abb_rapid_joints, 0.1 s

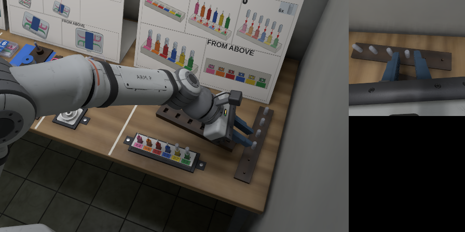R joints 58 31 101 -71 36 -74, 292 -617 59, -22 -70 -68, -95 30 0, 24. Torso joints 384. Base. Camera -64 -426 741, 54 -2 -84, -10 -99 -3
MoveAbsJ [58.5,30.9,100.8,-71.5,35.9,-74.2], vmax, fine, tool0;
g_MoveTo 24.1;
Set_torso [383.7];
Set_base [0.0,0.0,0.0];

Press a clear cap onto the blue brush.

MoveAbsJ [58.5,30.8,100.8,-71.3,35.8,-74.6], vmax, fine, tool0;
